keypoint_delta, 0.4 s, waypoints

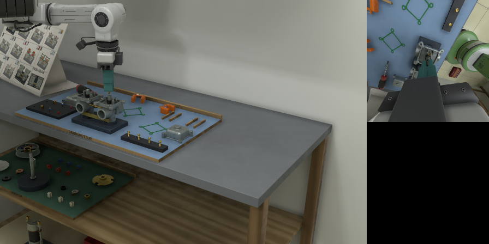R -225 552 1561, 0 100 0, -5 0 -100, 5. Base. Camera 705, 1 39 92, 100 -2 0

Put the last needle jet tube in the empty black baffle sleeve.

R500510499500499496500499505 B500500500
